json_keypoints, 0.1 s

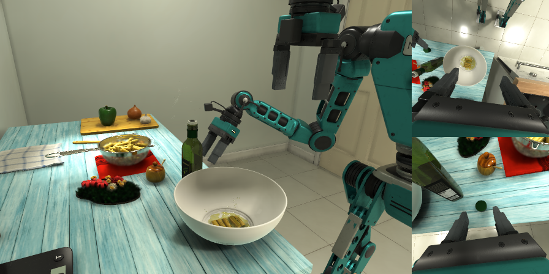R 416 -409 68, 57 2 -82, 4 -100 0, 56. L 403 -74 340, 0 0 -100, 0 100 0, 94. Camera 772 294 418, -42 -84 -34, -90 44 2
{"right": {"points": [347.3, -412.0, 166.7, 414.5, -371.4, 68.4, 417.7, -447.2, 68.5]}, "left": {"points": [402.9, -74.0, 460.3, 402.9, -17.0, 340.3, 402.9, -131.0, 340.2]}}

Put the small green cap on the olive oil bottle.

{"right": {"points": [361.3, -411.9, 151.7, 428.6, -375.6, 53.3, 431.4, -443.4, 53.6]}, "left": {"points": [403.0, -74.0, 460.2, 403.0, -17.0, 340.2, 403.0, -131.0, 340.2]}}
